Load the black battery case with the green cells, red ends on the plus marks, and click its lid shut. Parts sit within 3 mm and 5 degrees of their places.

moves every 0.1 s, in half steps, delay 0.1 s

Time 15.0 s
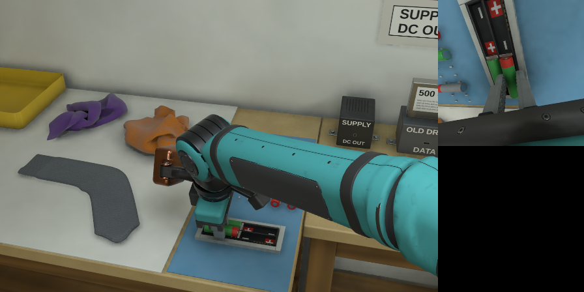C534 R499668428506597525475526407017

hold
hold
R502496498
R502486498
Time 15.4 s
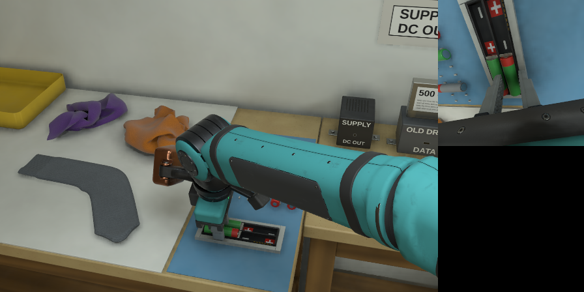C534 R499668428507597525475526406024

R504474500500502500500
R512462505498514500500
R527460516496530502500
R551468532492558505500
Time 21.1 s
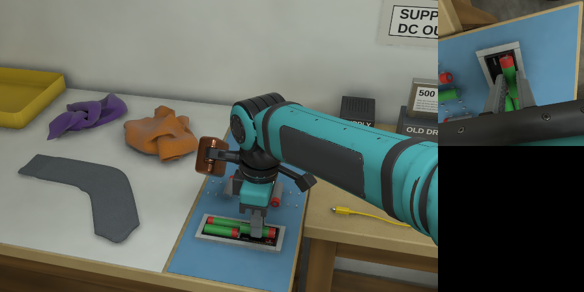C534 R516666423500600500475500403017

R500516498
R500514498
hold
hold
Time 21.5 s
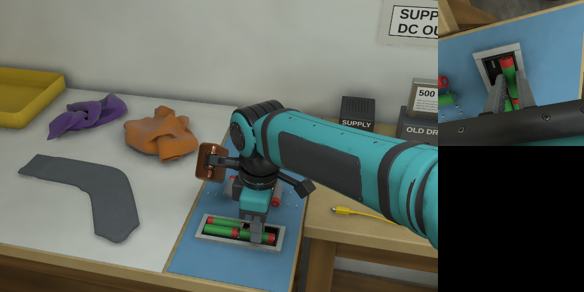C534 R515669423500600500475500403017

hold
R502498498500500500510
R502498498500500500507
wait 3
R500498498
R500496498
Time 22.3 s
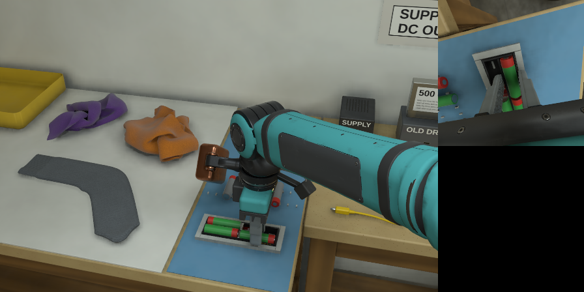C534 R516669423500600500475500403024

R500486498
R500474500502502500500
R503460508502512500500
R504456520500530500500
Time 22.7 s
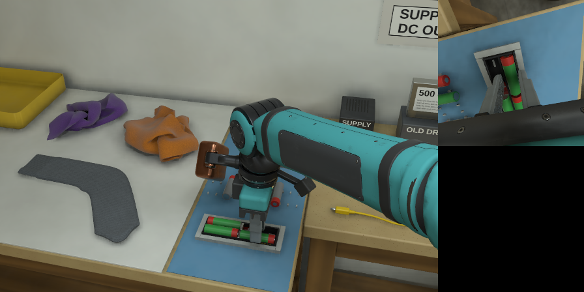C534 R516667423500600500474500403024

R506464542500558500500
R507476562500584500500
R509490578500604500500
R512494585500616500500
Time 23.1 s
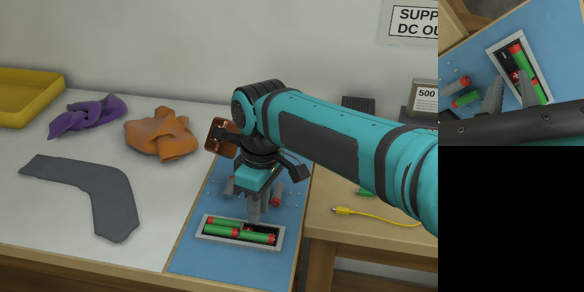C534 R516662431500600500444500417024

R512496589500620500500
R512498589500620498500
R512502587500616498500
R511506579502610498500
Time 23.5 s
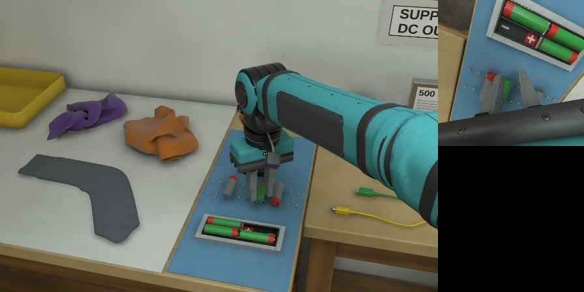C534 R518661446500600499404500472024

R510510563502588500500
R506512546502564500500
R502510524500536500500
hold
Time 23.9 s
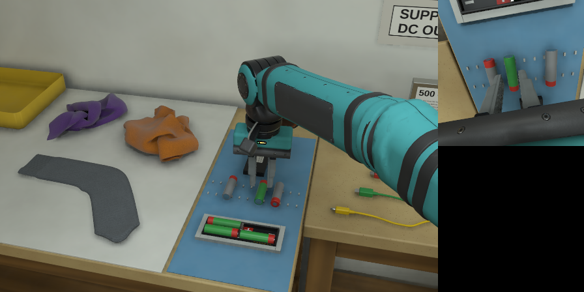C534 R520664456500600500402500521024

hold
R502496498
R502496498502500500500
hold
hold
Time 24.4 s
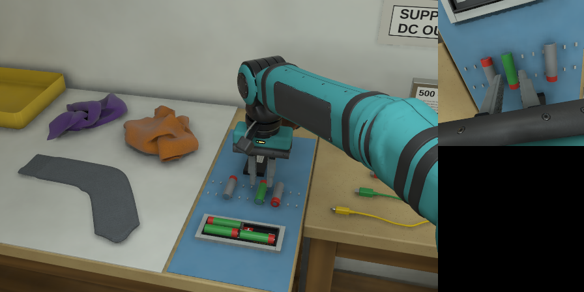C534 R520664457500600500403500525024

hold
R500510498
R500522496
R500528496
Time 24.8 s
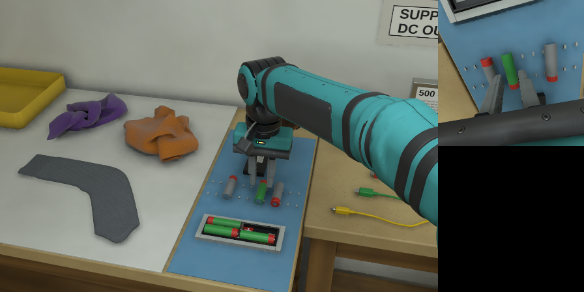C534 R520665457500600500403500525024

R502524496
R502516498
R502510498
hold
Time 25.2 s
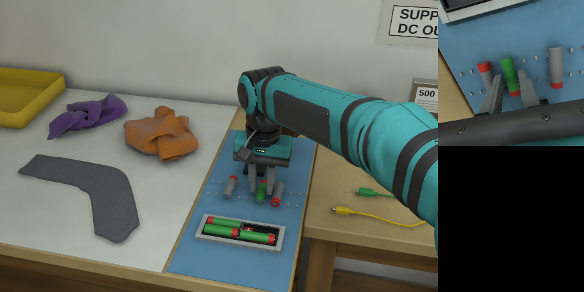C534 R520669457500600500403500525024

R500498498500500500476
hold
hold
hold
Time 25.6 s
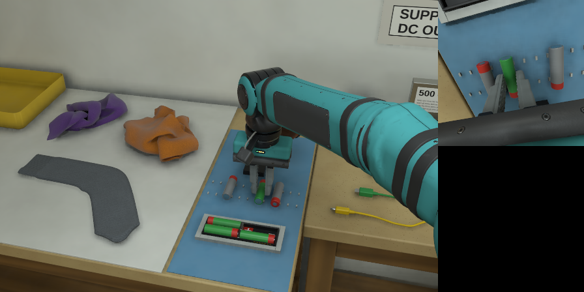C534 R520669457500600500403500525017

hold
R500494498
R500488498
R500476498
R502464496500498500500
R501456488500486502500
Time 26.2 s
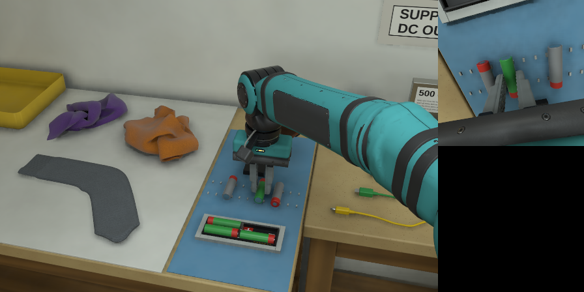C534 R520668457500600500403500525017

R498454478501470506500
R495462462501442510500
R491474447499418514500
R492488434498396518500
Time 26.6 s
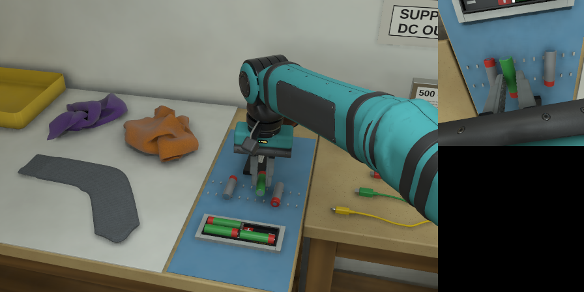C534 R519662455498600500401498511017

R491494424496386518500
R493496420492380521500
R493496418487380517500
R495500422485382515500
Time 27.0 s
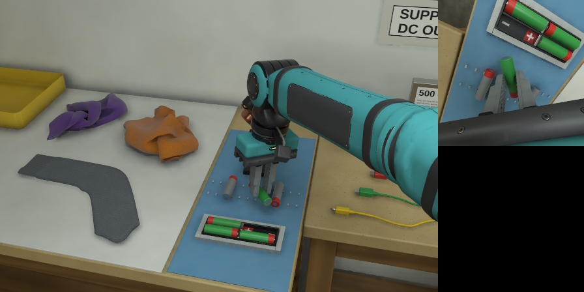C534 R518661444490599494413488451017

R495506426485390511500
R499514440485412509500
R498518454488436505500
R500514474492464503500
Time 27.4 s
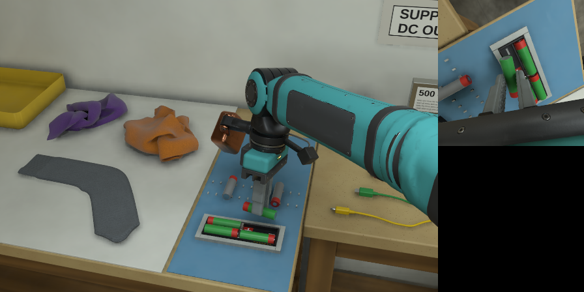C534 R517662432491597480460478411017

hold
R501502494
hold
R502498498500500500500
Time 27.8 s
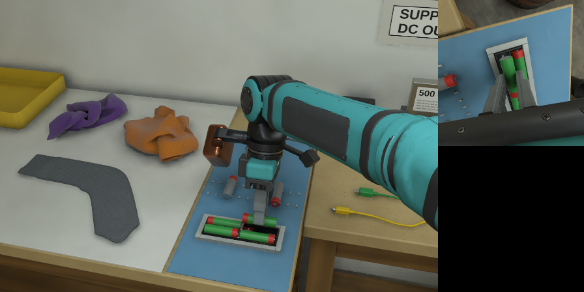C534 R517664429493597475475474407017

R500496498
R500500498
R500510496
R502518496
R502520498
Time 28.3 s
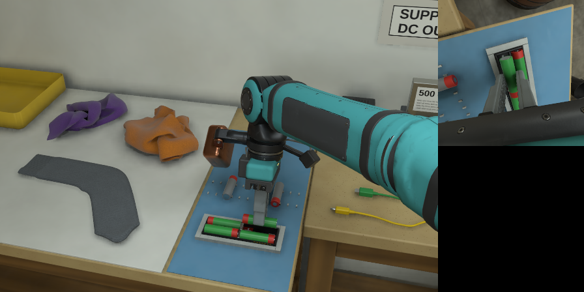C534 R517664429493597475475474407017

R502516498
R500510498
R500506498
hold
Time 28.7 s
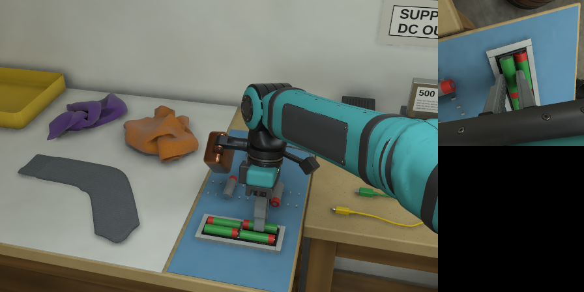C534 R517668429493597475475474407017

hold
hold
R500498496500498500510
R500498496500498500507
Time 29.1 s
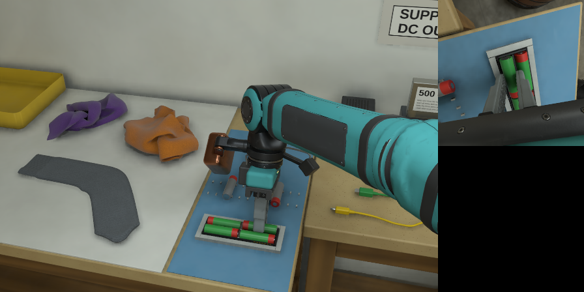C534 R517668429493597475475474407018

hold
hold
R502492498
R502480498
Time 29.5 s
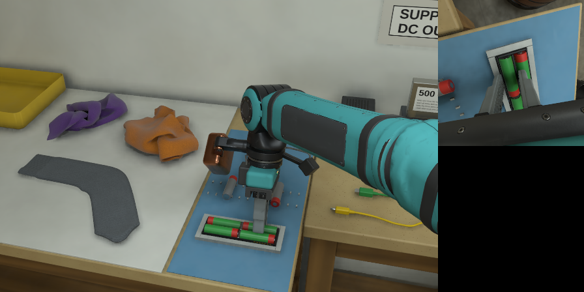C534 R517668428494597475476474406024

R501468508502508500500
R500458526504522500500
R501462562508546497538
R503472600512572495500
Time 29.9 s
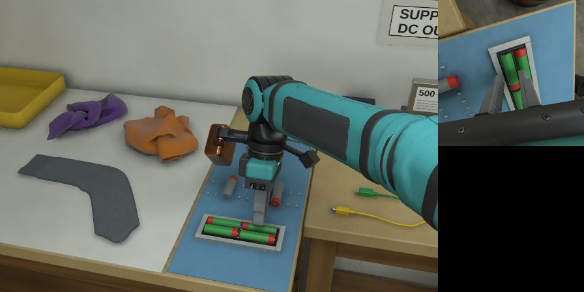C534 R517663431492597476470475408024

R506484634513594491500
R508494656515610487500
R509498666515618485500
R511498670513622483500
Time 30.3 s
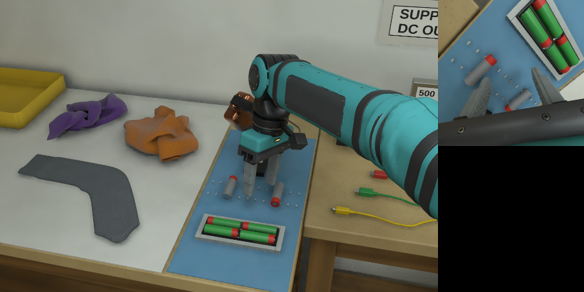C534 R518661453488599488426483435062

R513500666510620481500
R514504659506616479500
R510510638504600482500
R509514606503578486500
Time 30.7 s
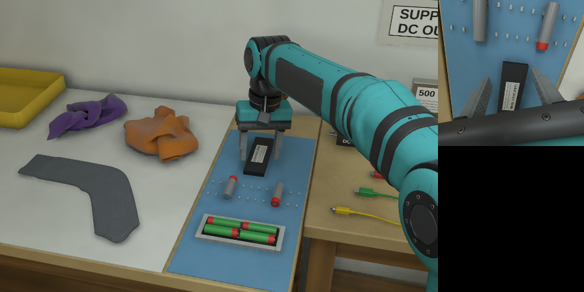C534 R520662480495600499400495496062

R506514566501550490500
R505508532
R503502510500510498500
hold
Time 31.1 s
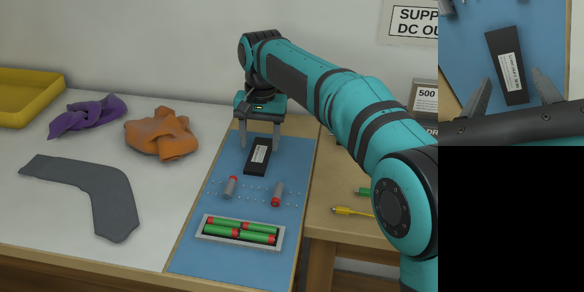C534 R521664492500600499403500525062

hold
hold
R500512498
R500526500
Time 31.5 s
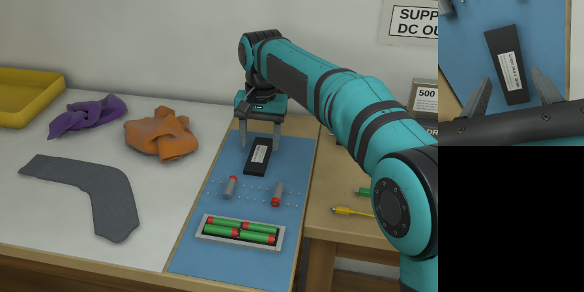C534 R521664492500600500403500525062

R500534500
R500532498
R502520498
R502512496502500500460
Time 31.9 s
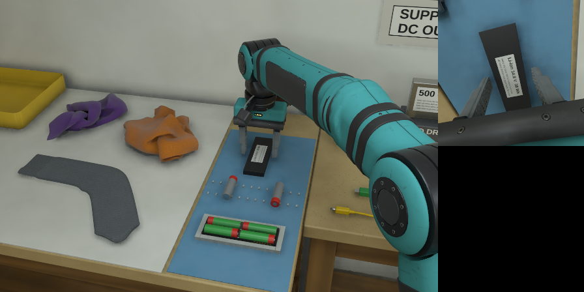C534 R521670492500600500403500525062

R502504498502500500460
R500500498502500500460
R500500498500500500490
R500498498500500500490
R500496498500500500490
R500490498
R500478498
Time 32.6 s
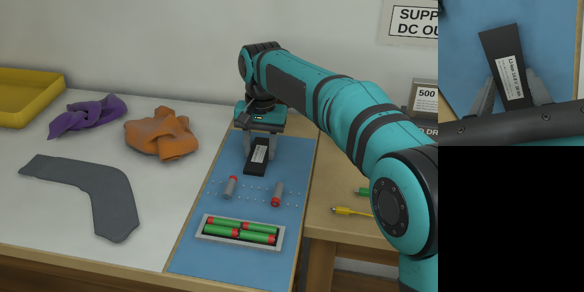C534 R521671492500600500403500525046

R499462494500502500500
R498452480500510500500
R493450463500524500500
R486458429502548500500
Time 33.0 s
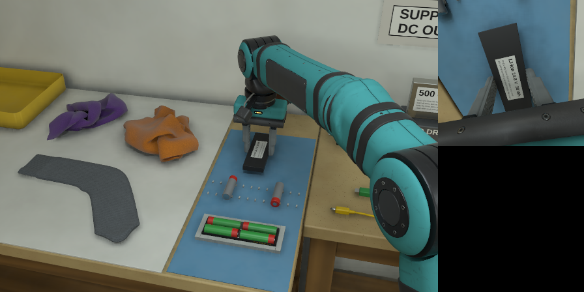C534 R521667491500600500404500526046

R479470399502568500500
R475482376500584500500
R474490364500592500500
R474496360498598500500
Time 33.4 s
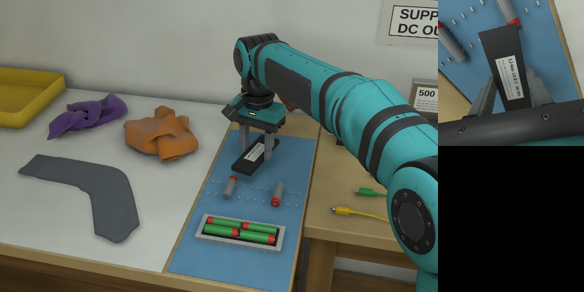C534 R518661478500600501418500557046

R471498356498600500500
R471498356498600500500
R471498356498598500500
R474502362498596500500
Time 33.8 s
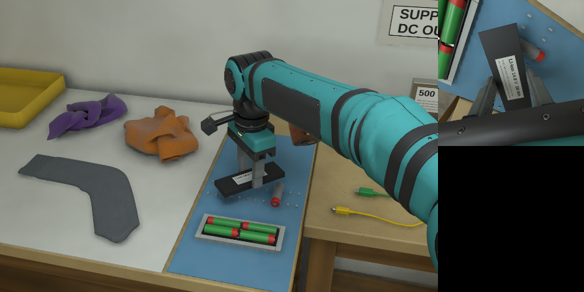C534 R513661452500600501468499595046

R475508372498588500500
R481516395498572500500
R485518423498552500500
R492514455500530500500
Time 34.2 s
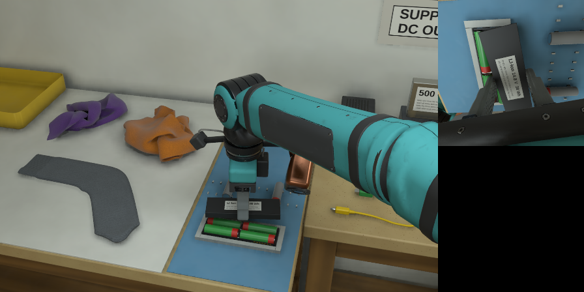C534 R509663433501600500512499599046

hold
hold
hold
hold
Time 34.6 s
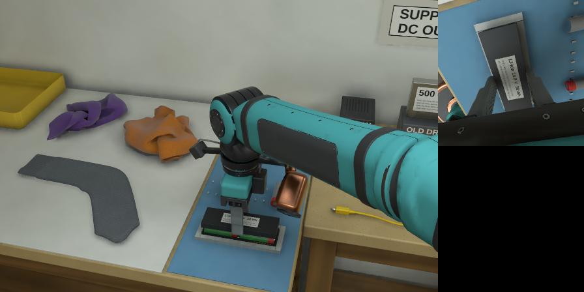C534 R508665428501600500525500597046

R500500498500500502500
R500504498
R502510498
R502512498
R502512496
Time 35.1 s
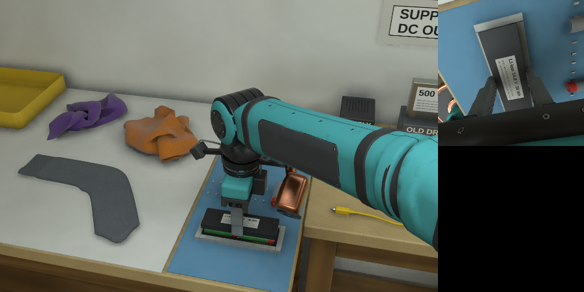C534 R508666428500600500525500597046

R500510496
R500510498
R500512498
R500518498
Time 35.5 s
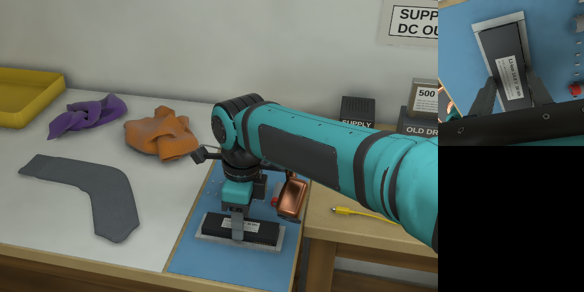C534 R508668428500600500525500597046

R500522498
R500522498
R500522498498500500500
hold
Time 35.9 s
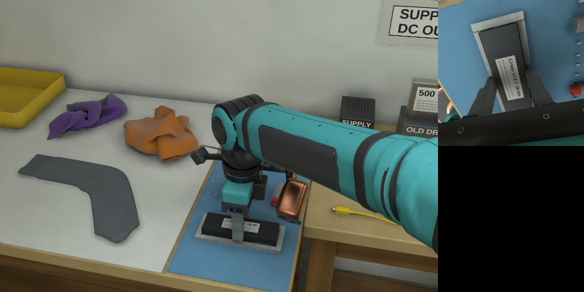C534 R508668428500600501525499597046

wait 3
R500508498
R500498498
R500492498
R500486498
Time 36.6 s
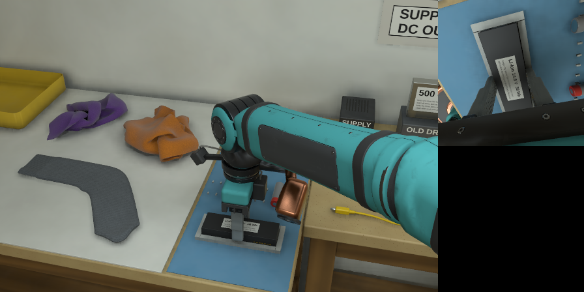C534 R508668428500600500525500597046

hold
hold
hold
hold
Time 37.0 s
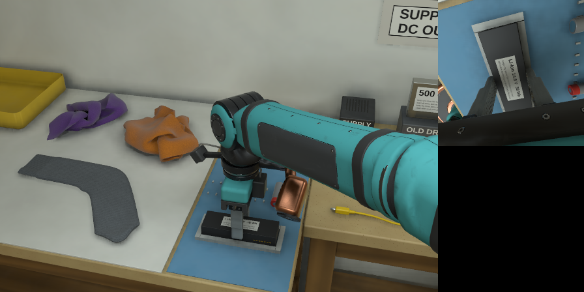C534 R508667428500600499525501597046

R502494498
hold
R502498498
R500504496
R500508496
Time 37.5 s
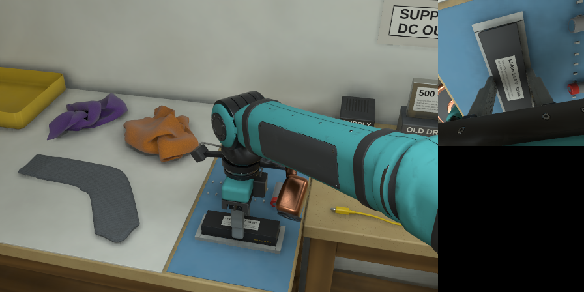C534 R508667428500600500525501597046

hold
R500500498500500500516
hold
hold
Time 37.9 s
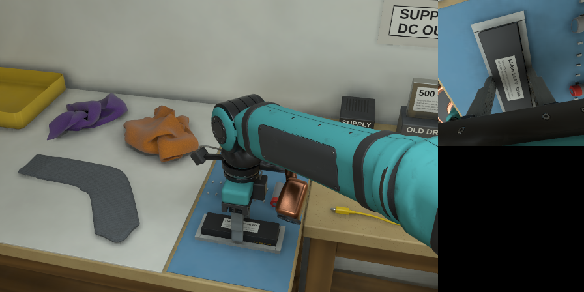C534 R508668428500600499525501597062

hold
R502490498
R502476498
R502450498
R500422498
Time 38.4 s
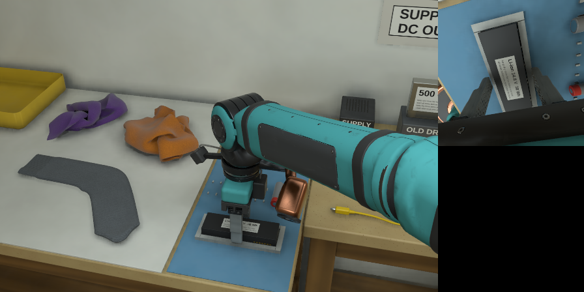C534 R508667428500600499525501597062

R500400498
R500386498
R502392498
R502410498
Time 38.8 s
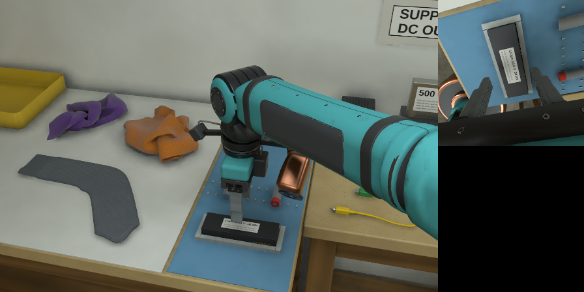C534 R508653428500600499525501597062

R502438498
R500466498
hold
R500496496
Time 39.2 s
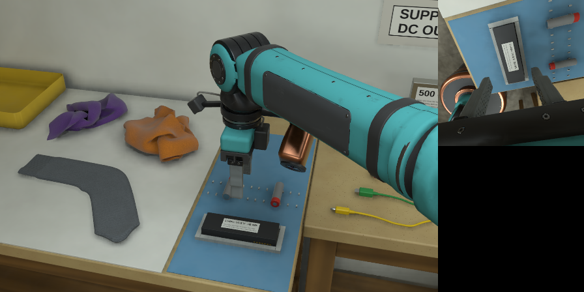C534 R508641428500600499525501597062

hold
hold
hold
hold
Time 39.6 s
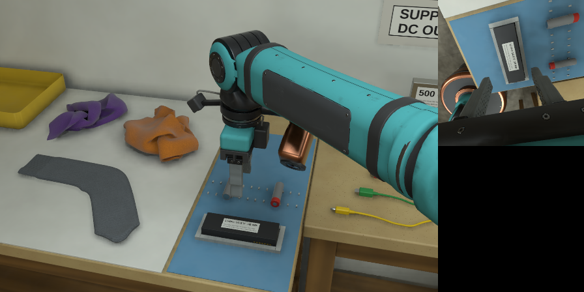C534 R508641428500600499525501597062

hold
hold
hold
hold
